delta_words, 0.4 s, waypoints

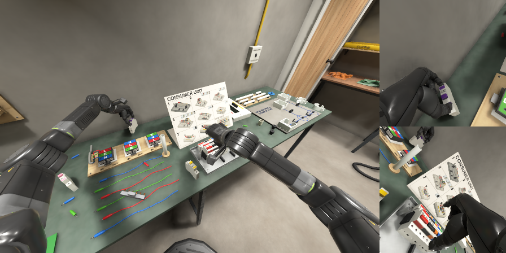R 111 432 410, 15 90 41, -57 -27 78, 63, tips 15 -7 124, 15 98 126, 6 44 74, -10 41 65, -22 40 58. L -357 471 613, 21 98 0, 0 0 -100, 26, tips 15 -16 124, 15 -71 125, 7 -43 69, -10 -40 61, -21 -39 55. Base. Head 10 39. Camera 573, 0 65 76, 100 0 0

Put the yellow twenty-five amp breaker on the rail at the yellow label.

R left 86 down 20 near 73 tipnear 8 ccw 3 tipright 9 open 1t500500500i500504499m500500500r500500501l501499502 L right 25 up 67 near 53 ccw 1 close 15t501484497i502515497m500500496r500499497l500500498 B500500500 E500500
